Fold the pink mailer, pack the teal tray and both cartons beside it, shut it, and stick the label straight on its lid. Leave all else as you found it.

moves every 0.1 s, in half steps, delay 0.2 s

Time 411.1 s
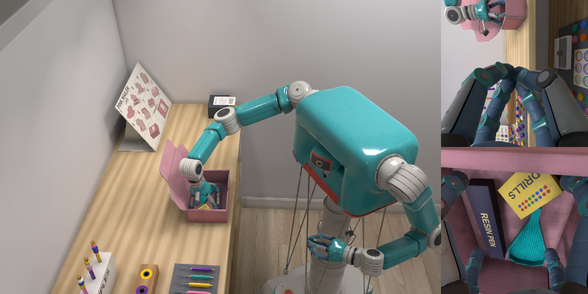C539 R470818552520597510434505575112t500437623i563500623m500563623r437500623e495759609 L564803484418519554552563557000t500506623i509500624m500495623r491500623e669804492

R502522500
R504520504
R509510507
R511504511
R513498511
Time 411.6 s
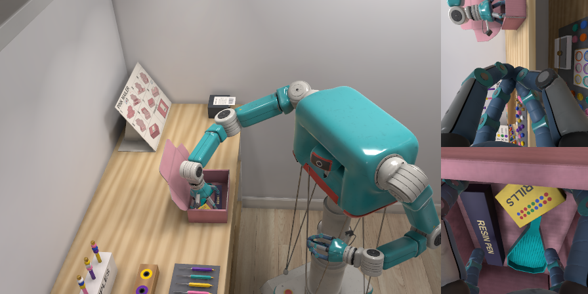C539 R470822552520597510434505575112t500437623i563500623m500563623r437500623e496761609 L564803484418519554552563557000t500506623i509500624m500495623r491500623e669804492

R513492509
R509484507
R504470504
R502454500
R506434501
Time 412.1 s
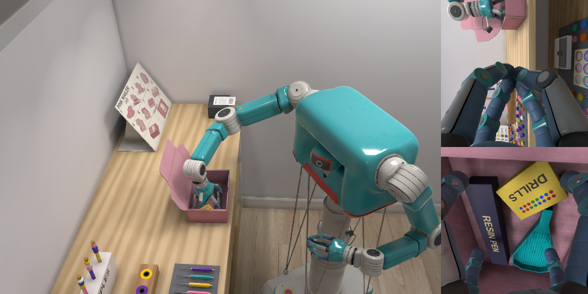C539 R473821554520598510434505575112t500437623i563500623m500563623r437500623e496762613 L564803484418518554552564557000t500506623i509500624m500495623r491500623e669804492

R513420505e488462516
R515424506e486450516 Lr505500498
R513440505e489456513
R506464503
hold
